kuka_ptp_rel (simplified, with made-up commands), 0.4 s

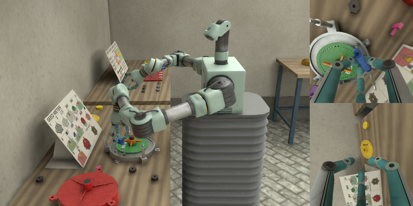R joints 80 66 -79 130 65 -100 -39, 557 -355 235, 79 -21 -58, -35 61 -71, 38, tips 0 -27 147, 23 14 146, -23 13 146. L joints 75 24 -73 95 120 -132 -10, 525 111 110, 5 7 -100, 57 82 9, 12, tips 0 18 146, 9 -8 144, -9 -8 144. Torso joints 375. Base. Camera 255 1487 844, 6 -93 -37, -100 -5 -3

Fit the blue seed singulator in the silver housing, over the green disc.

R: GRIP(37.5)
L: PTP_REL {A1 -3.01, A2 -0.65, A3 -0.03, A4 -0.37, A5 -4.52, A6 1.27, A7 -1.23}
L: GRIP(0.5)
